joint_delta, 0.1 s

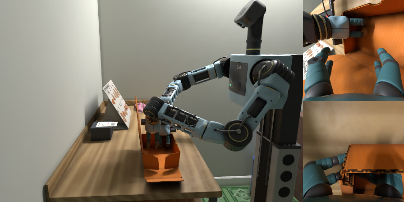R joints 71 18 -97 83 73 -76 -24, 460 -36 -4, 0 -1 -100, -3 100 -1, 8, tips 19 -15 107, 19 10 106, -19 10 106, -19 -15 106. L joints 37 24 -30 86 77 -84 -57, 521 61 118, 2 -71 -71, -2 71 -71, 110, tips 18 64 132, 19 -62 132, -19 -62 132, -19 63 132. Torso joints 754. Base. Camera 555 1059 490, -3 -98 -22, -100 4 -1

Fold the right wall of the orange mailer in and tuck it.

R494499497493498507496499t500500500i500500500m500500500r500501499 L501499500497500500499502t500503499i500497499m500496499r500503499 B500500500
